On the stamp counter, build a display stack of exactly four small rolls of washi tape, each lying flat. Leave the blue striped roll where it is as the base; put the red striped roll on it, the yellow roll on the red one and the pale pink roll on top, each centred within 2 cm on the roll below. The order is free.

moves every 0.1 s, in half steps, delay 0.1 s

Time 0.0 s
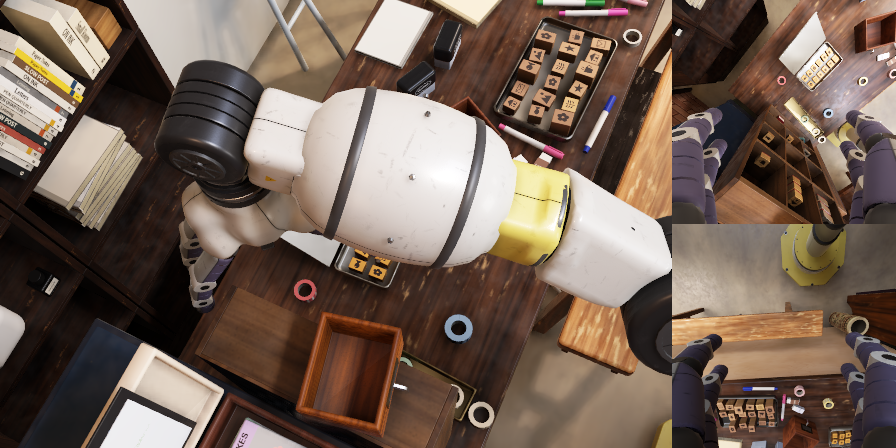C566 R626770378500600500451500413201t529383735i529616735m471616735r471384735e742704388 L454722334500600500596500529202t529617735i529383735m471383735r471617735e561675301

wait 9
L500502500t500499500i500501500m500501500r500499500
R507500502 L499508503t500488500i500512500m500512500r500488500
R515500505500498500500 L498516505498502501500e501510519
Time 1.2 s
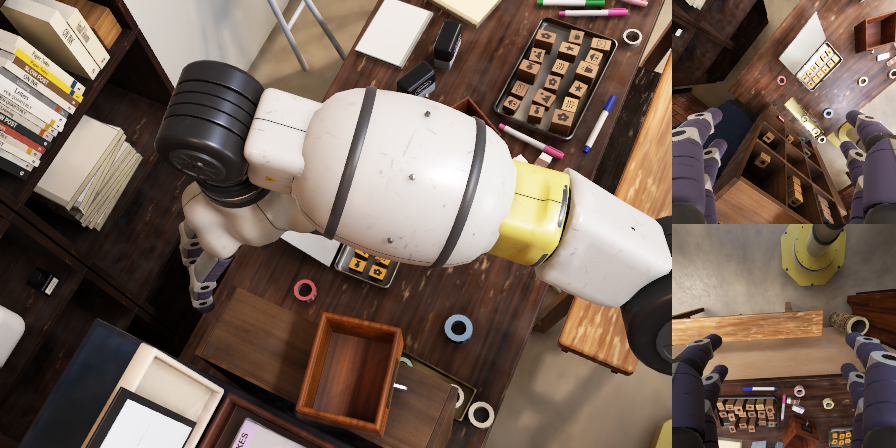C566 R626770378500600500451500413201t529383735i529616735m471616735r471384735e742704388 L454722334500600500596500529202t529616735i529383735m471383735r471616735e561675301

R527498509501496502500 L495530509496504500500t500490500i500511500m500511500r500489500e500522532
R542498514501494504500 L491544514494504500500t500494500i500511500m500511500r500489500e498526538
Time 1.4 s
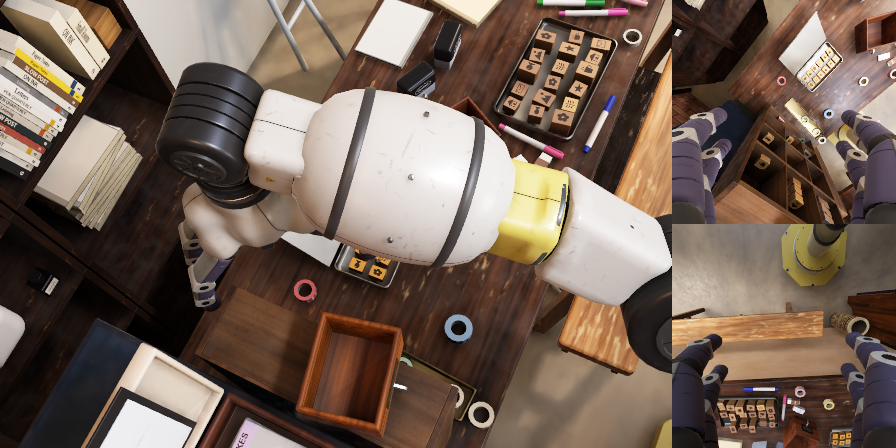C566 R627770379500600500451500413201t529383735i529616735m471616735r471384735e744704389 L454724335500600500596500528187t529606735i529394735m471394735r471606735e561676302

R559498518500488506500 L488562518491508499500t500495500i500511500m500511500r500489500e493532537
R571498521500482506500 L488572520487512499500t500494500i500511500m500511500r500489500e490536540
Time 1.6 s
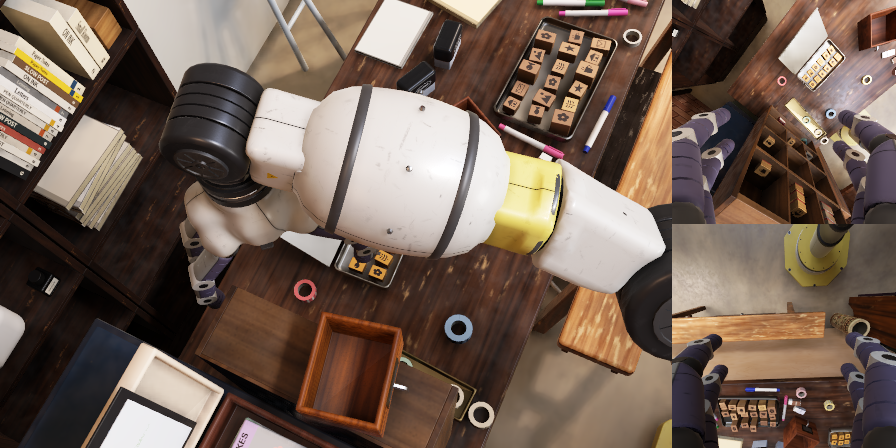C566 R632770380499600501453500412201t529383735i529616735m471616735r471384735e749704390 L452728336500600498596501526178t529602735i529399735m471399735r471601735e561679306

R578496523500478506500 L487580522482514498500t500493500i500511500m500511500r500489500e489544547
R578496523501476508500 L485580521478516500500t500492500i500511500m500511500r500489500e489558560
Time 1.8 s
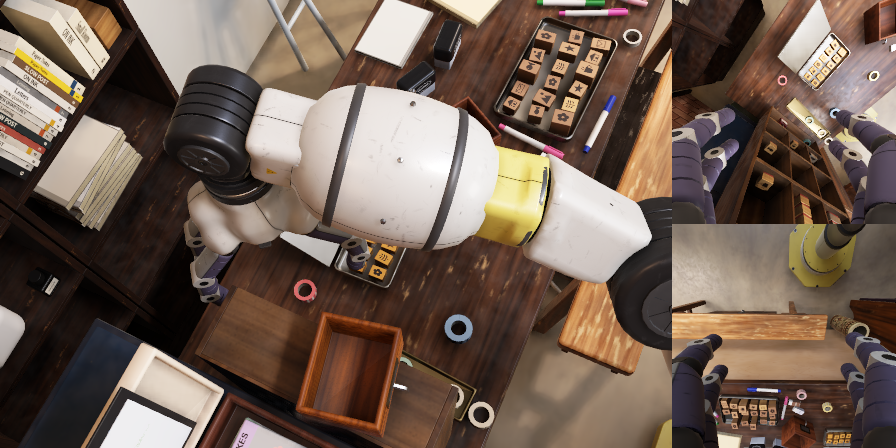C566 R639770382496600502459500409201t529383735i529616735m471616735r471384735e758705394 L451736338501600493598501522167t529599735i529406735m471406735r471594735e559683310

R578498523501476508500 L486578519478518500500t500492500i500511500m500511500r500489500e492568566
R581498524501476508500 L488582518476520499500t500492500i500511500m500511500r500489500e495568562
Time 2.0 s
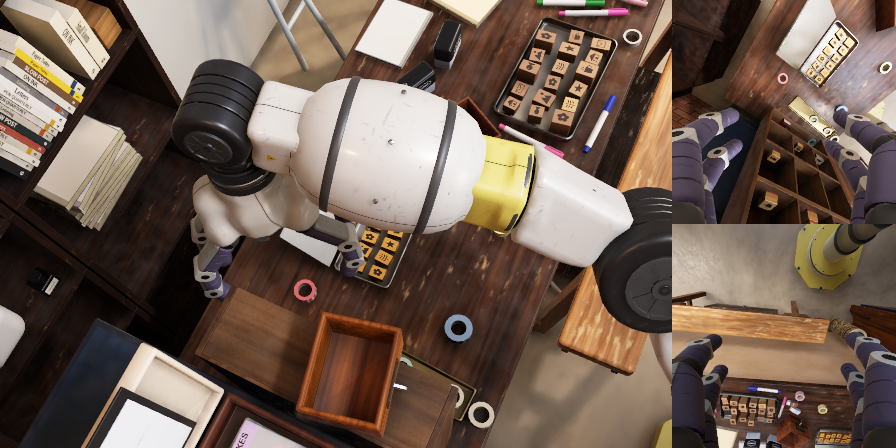C566 R647769385491600503468500405201t529383735i529616735m471616735r471384735e769706397 L450744340501599486599501516154t529593735i529413735m471413735r471586735e558689316

R579496525500478506500 L489580515476518499500t500491500i500511500m500511500r500489500e499570563
R579496525500480504500 L490580513478518500500t500491500i500512500m500512500r500489500e503572563
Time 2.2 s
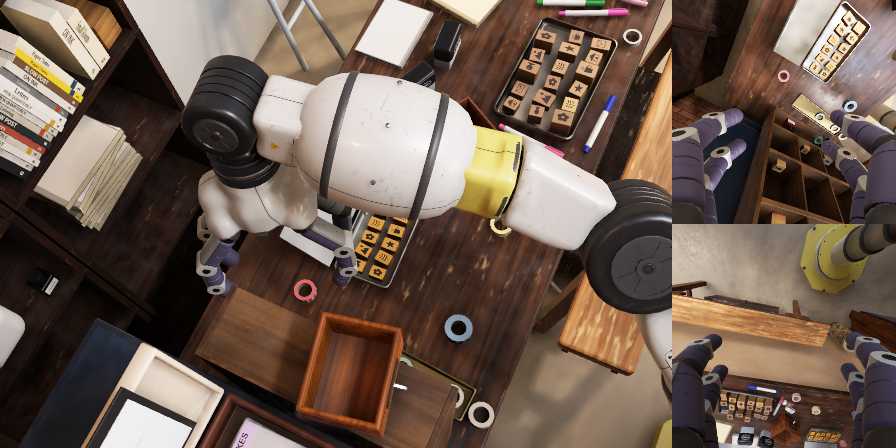C566 R655769387487599503477500403201t529383735i529616735m471616735r471384735e781709400 L448753341500597477600502508142t529588735i529420735m471420735r471580735e557696323

R573498523499484503500 L490582513480518499500t500491500i500512500m500512500r500488500e508566553
R564500520498490501500 L492584512480516499500t500491500i500512500m500512500r500488500e510570552
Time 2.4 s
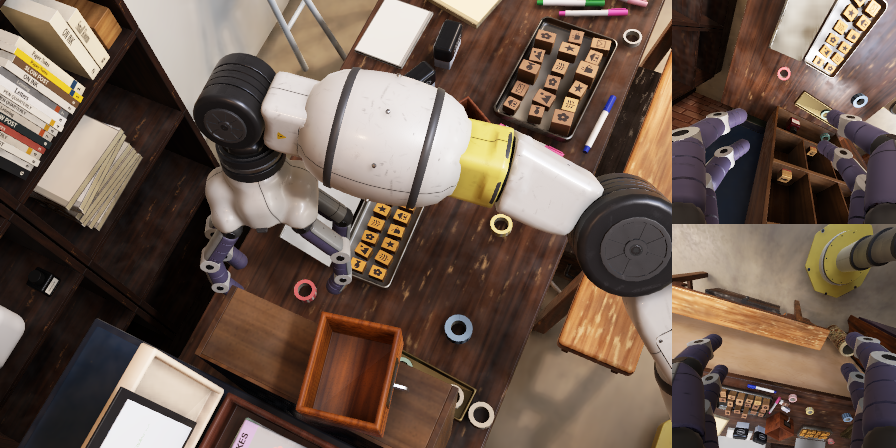C566 R664768390484599503485501401201t529383735i529616735m471616735r471384735e792712402 L447762342499595469600501501129t529582735i529427735m471427735r471573735e557704330

R551496514500496500500 L493586509483514500500t500490500i500512500m500512500r500488500e514572552
R539498512499498498500 L495588509487510501500t500490500i500512500m500512500r500488500
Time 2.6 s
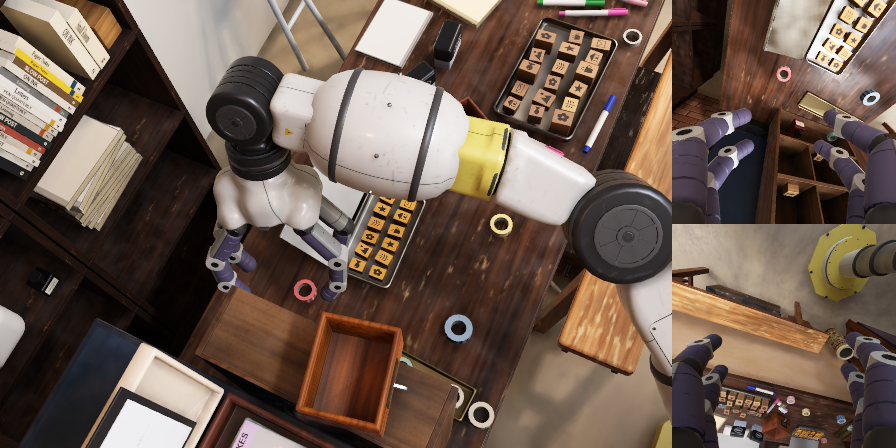C566 R671768392482598502490501401201t529383735i529616735m471616735r471384735e800715403 L446771343498593462600500494116t529576735i529435735m471435735r471566735e557712335

R525500509 L497586503492506501500t500489500i500512500m500512500r500488500
R515500505 L498588501t500489500i500512494m500512494r500488495e515536528
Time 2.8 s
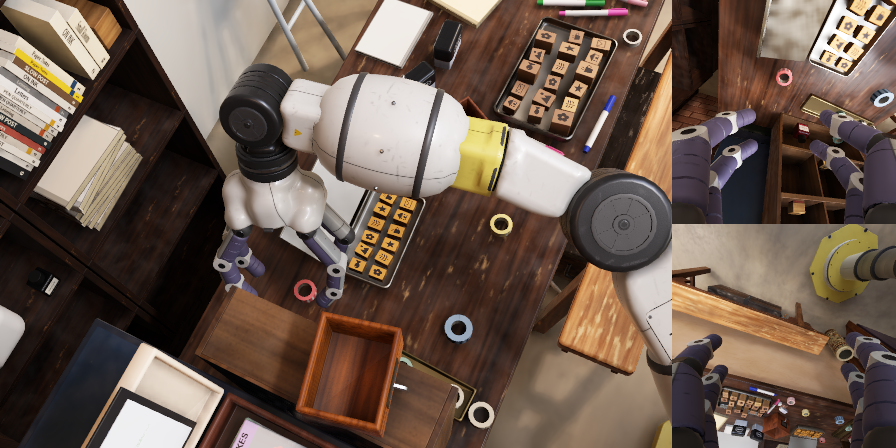C566 R676768394481598503491501400201t529383735i529616735m471616735r471384735e805716403 L445780344496591458600500490102t529570735i529442735m471442735r471558735e559719340

R507500502 L499582503t500488500i500512487m500512487r500488487e513528521
R504500500 L500576500t500488500i500512479m500512479r500487479e509528518
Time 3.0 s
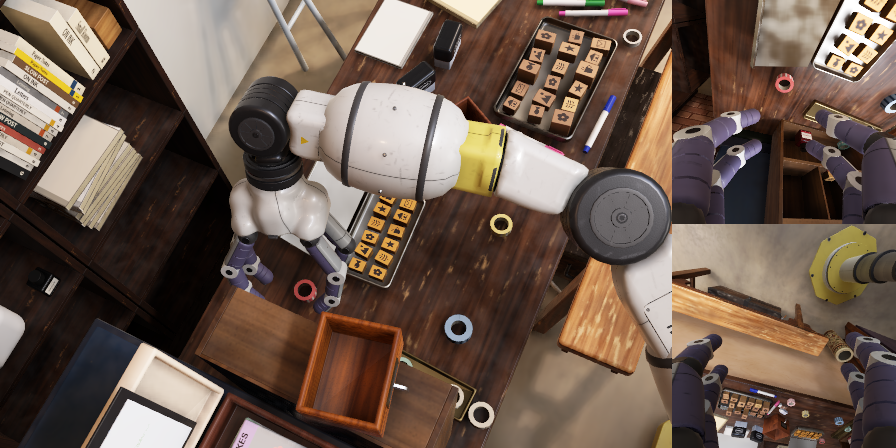C566 R678768394482598502491500400201t529383735i529616735m471616735r471384735e806717403 L445792344495590456599500489082t529561735i529453731m471453731r471548732e561725344

L500562500t500488494i500504490m500504490r500496490e508522514
L501548502t500487486i500503490m500503490r500497490
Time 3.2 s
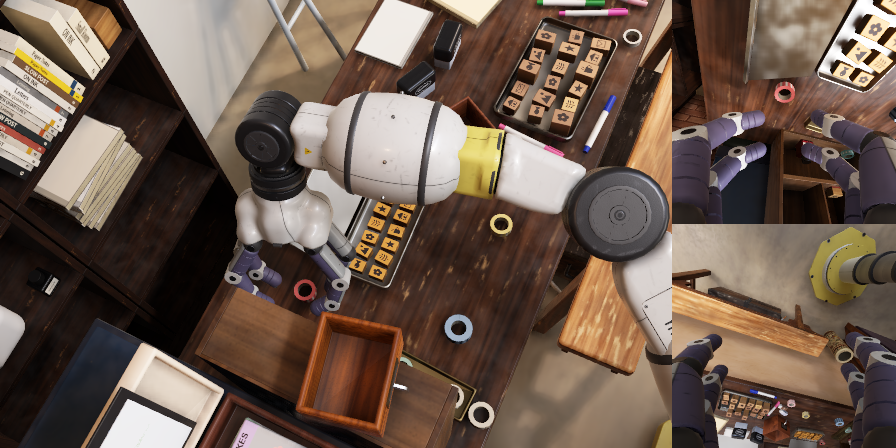C566 R678768394482598502491500400201t529383735i529616735m471616735r471384735e806717403 L445799344495590456599500489070t529555735i529459721m471459721r471541721e561727345

L501530502t500489482
L500520500t500494489i500502496m500502496
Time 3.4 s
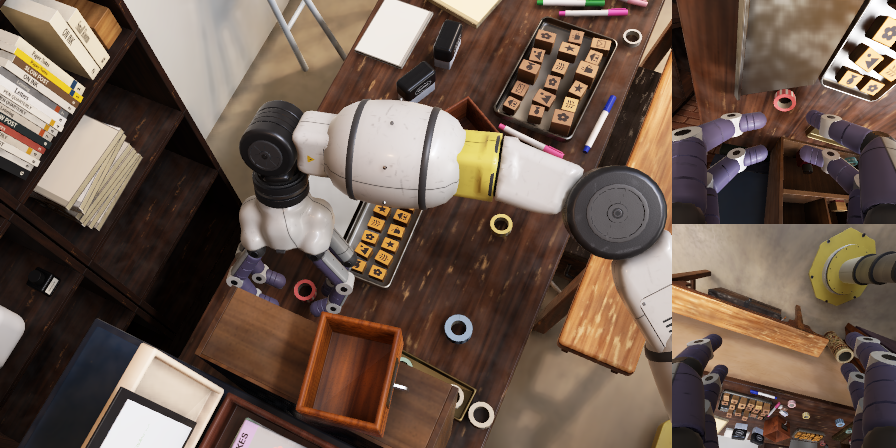C566 R678768394482598502491500400201t529383735i529616735m471616735r471384735e806716403 L445804344495590456599500489059t529546728i529461716m471461716r471539716e562729346

L502512499t500497493
Lt500498495
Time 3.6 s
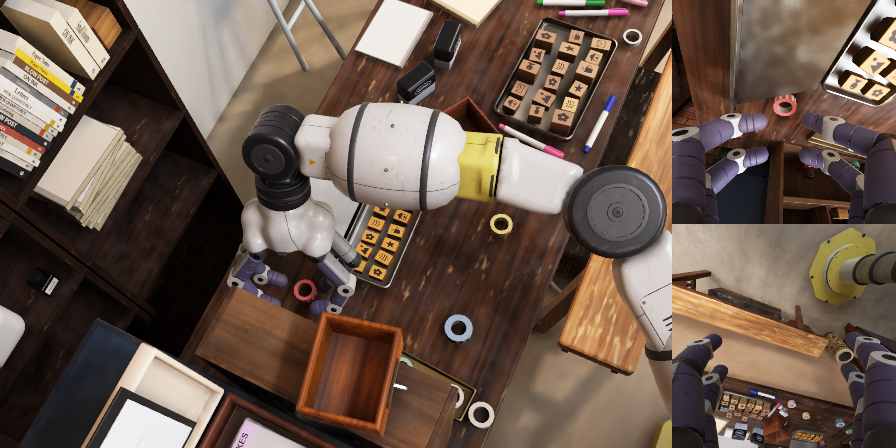C566 R678768394483598502491500400201t529383735i529616735m471616735r471384735e806716402 L445806344495590456599500489051t529539717i529463712m471463712r471537712e562731347

Lt500498502i500503499m500503499r500497499
Lt500501503i500500499m500500499r500499500
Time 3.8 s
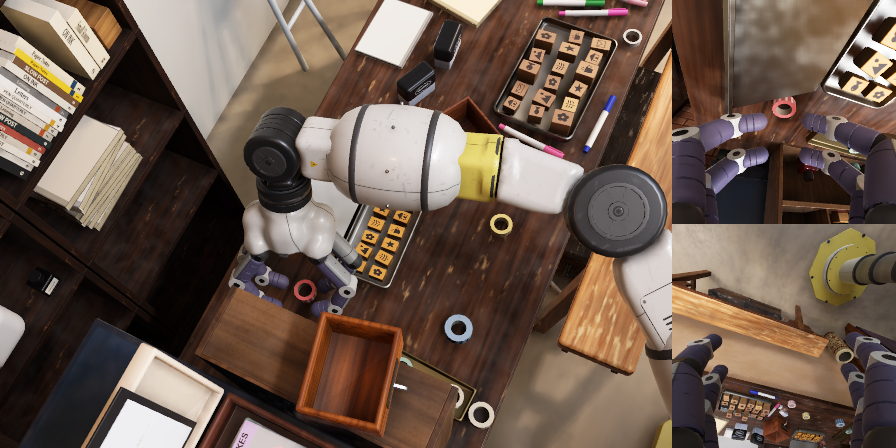C566 R678768394483598502491500400201t529383735i529616735m471616735r471384735e806716403 L445807344495590456599500489050t529538714i529463712m471463712r471538712e562731347

L498500501t500499499i500501500m500501500
Lt500499495i500499501m500499501r500501501
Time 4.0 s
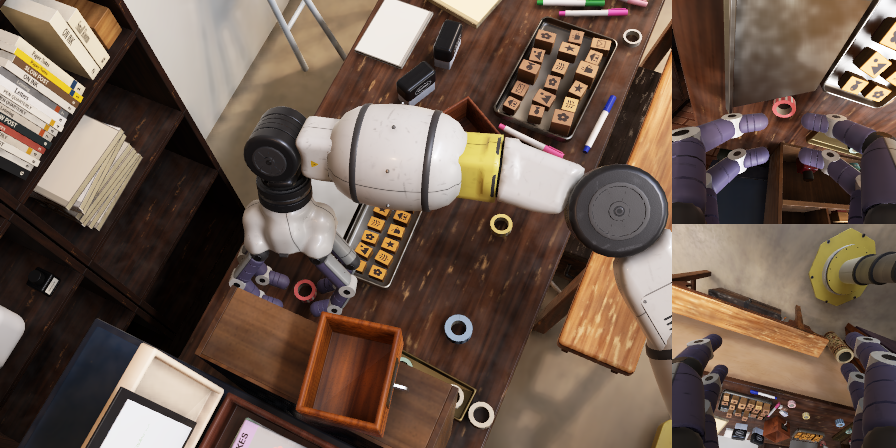C566 R678768394483598502491500400201t529383735i529616735m471616735r471384735e806716403 L445807344495590457599500489049t529538717i529464711m471464711r471536711e563731347

Lt500499495r500501500
Li500499500m500499500r500501500
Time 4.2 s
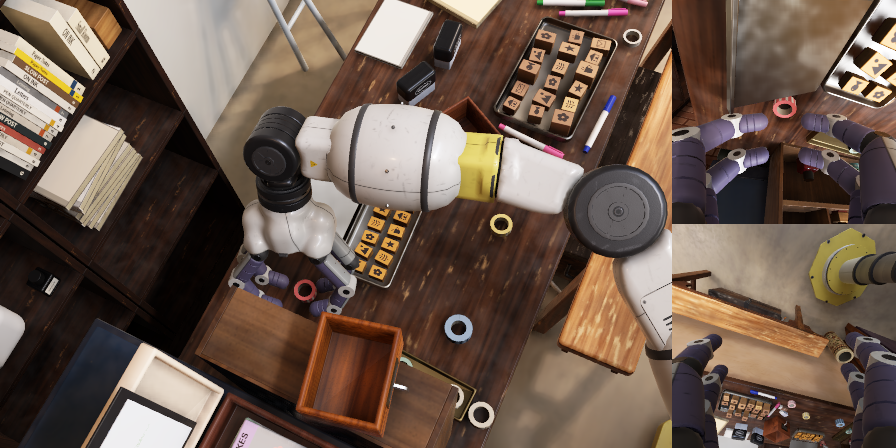C566 R678768394483598502491500400201t529383735i529616735m471616735r471384735e806716403 L445807344495590457599500489048t529537712i529463712m471463712r471537712e562731347

L500502500
L499508498
L498516494
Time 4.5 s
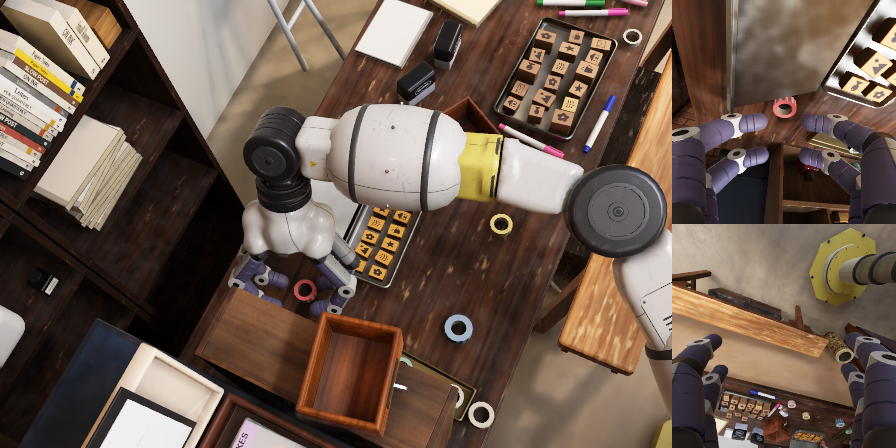C566 R678768394483598502491500400201t529383735i529616735m471616735r471384735e806716403 L445807344495590457599500489049t529537712i529463712m471463712r471537712e562731347

L498530494
L499540496e500512504
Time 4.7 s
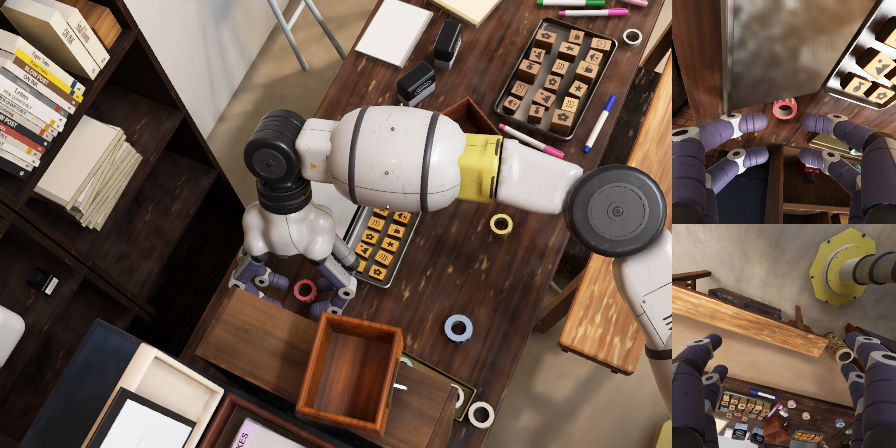C566 R678768394483598502491500400201t529383735i529616735m471616735r471384735e806716403 L445809343495590457599500489049t529537712i529463712m471463712r471537712e562732348

L499536498
L500522500
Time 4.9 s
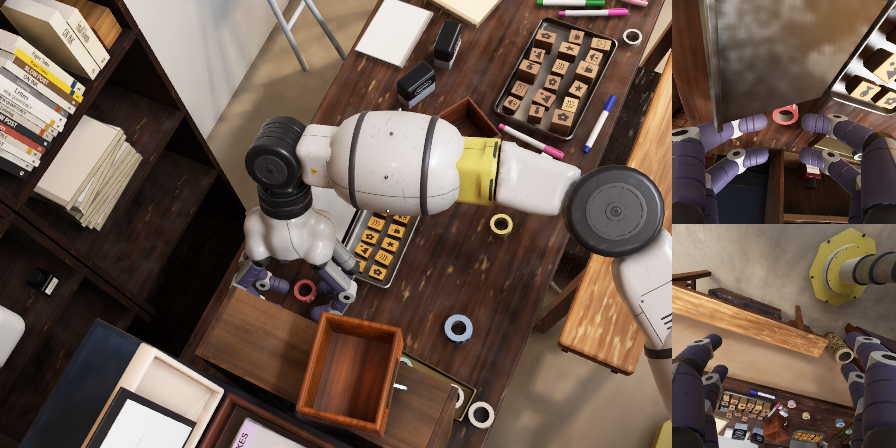C566 R678768394483598502491500400201t529383735i529616735m471616735r471384735e806716402 L445813343495590457599500489049t529537712i529463712m471463712r471537712e562733348

L503512501
R500500500
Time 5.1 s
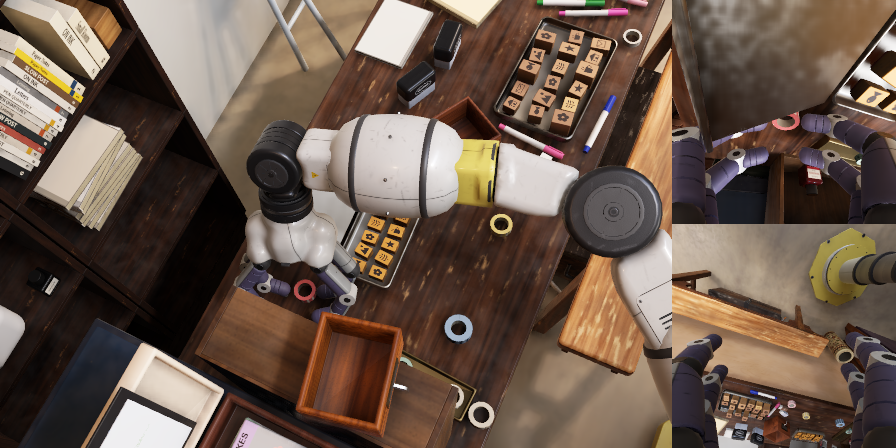C566 R678768394483598502491500400201t529383735i529616735m471616735r471384735e806716403 L444815343495590457599500489049t529537711i529463711m471463712r471537712e562734348

L501512502
Li500500502
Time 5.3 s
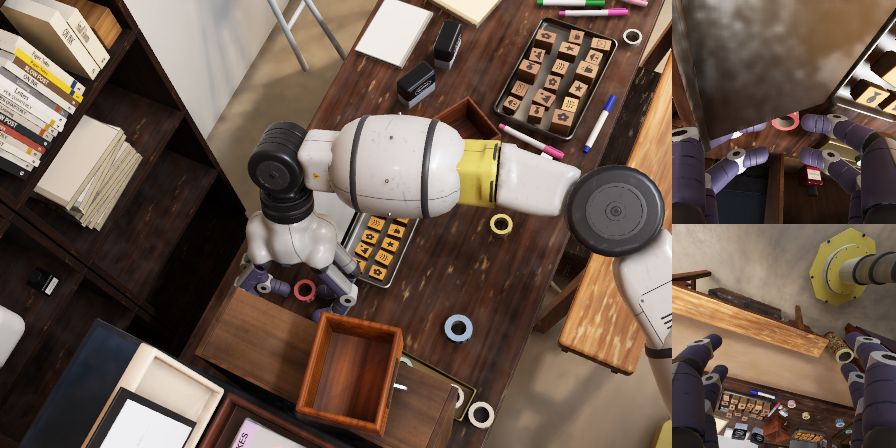C566 R678768394483598502491500400201t529383735i529616735m471616735r471384735e806716403 L444815343495590457599501489049t529537711i529463710m471463712r471537712e563734348

hold
hold
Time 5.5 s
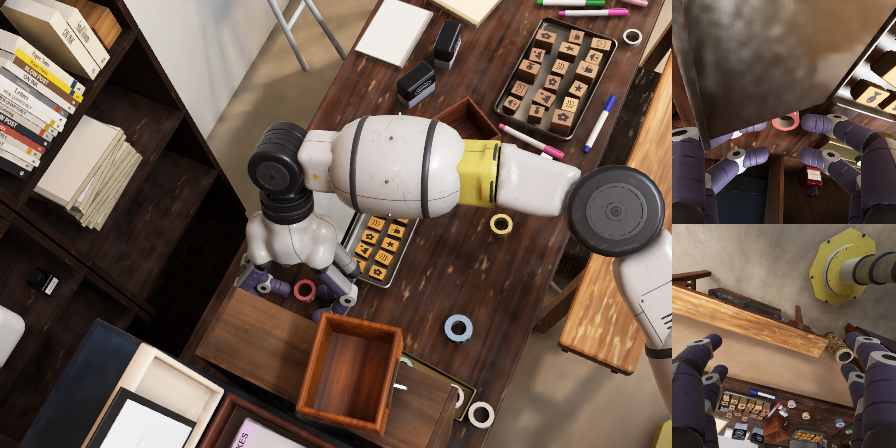C566 R678768394483598502491500400201t529383735i529616735m471616735r471384735e806716403 L444815343495590457599501489049t529537711i529463711m471463712r471537712e563734348

Lt500488500i500512500m500512499r500488499
hold
Lt500489500i500511500m500511499r500489499
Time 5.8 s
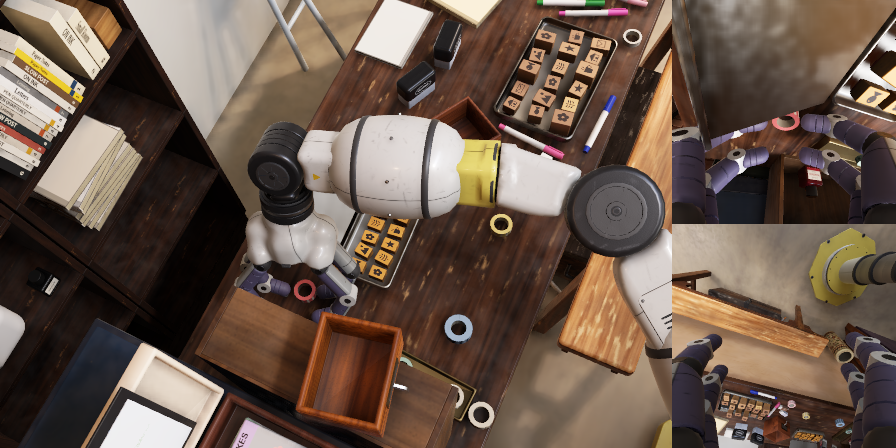C566 R678768394483598502491500400201t529383735i529616735m471616735r471384735e806716403 L444815343494590458599501489044t529534711i529465711m471465711r471535712e563733348

Lt500506500i500499500
Lt500503499i500505498m500503498r500497498
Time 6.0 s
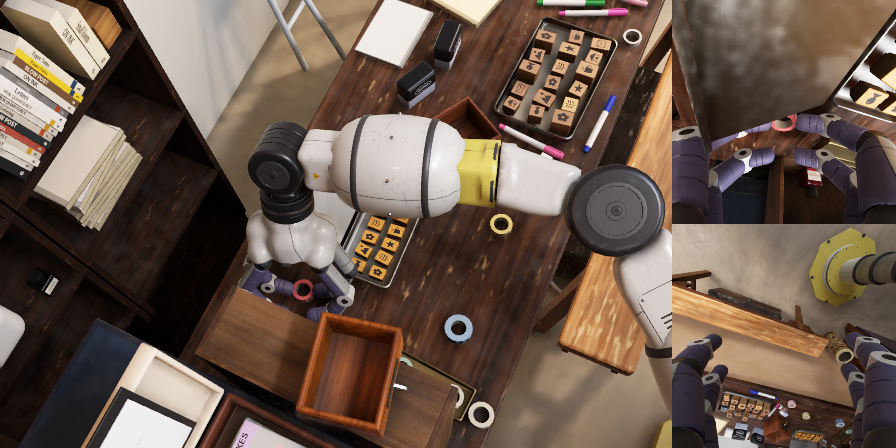C566 R678768394483598502491500400201t529383735i529616735m471616735r471384735e806716402 L444815343494590458599501489031t529527711i529470711m471474711r471526711e563734348

Lt500499497i500510495m500507495r500493495
Lt500494497i500513495m500511494r500489494
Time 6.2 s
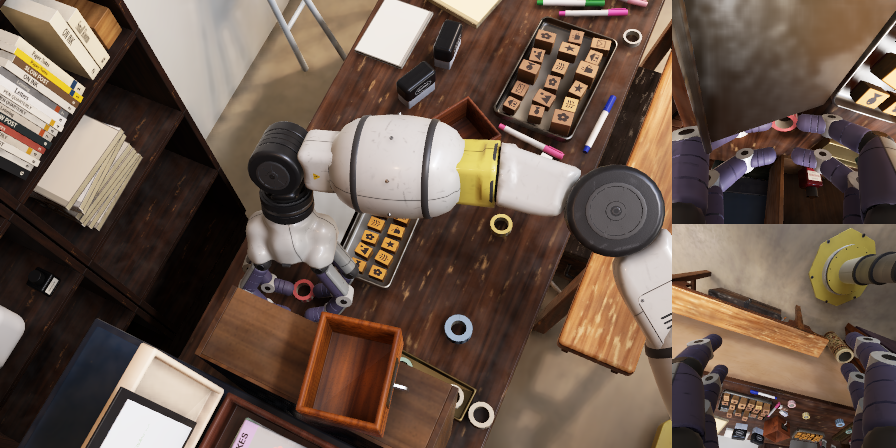C566 R678768394483598502491500400201t529383735i529616735m471616735r471384735e806716402 L444816343494590458599501489034t529530709i529471709m471476710r471524710e563734348

Lt500494498i500511496
Lt500491498i500513496m500508498r500492498
